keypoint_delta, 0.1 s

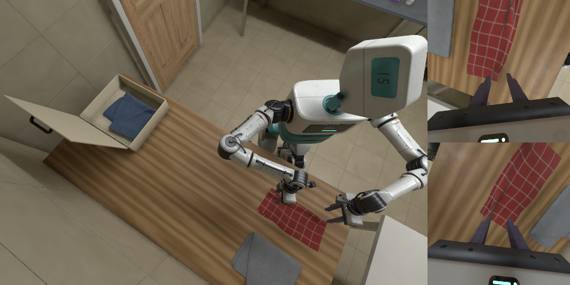R 311 1014 64, -4 98 -19, -13 -20 -97, 45. L 552 1013 -23, -13 97 -20, 15 22 97, 45. Base. Camera 1119, -1 94 33, 100 1 0

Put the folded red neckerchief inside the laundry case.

R496500474498499505519502503 L485500504492499505513503503 B500500500
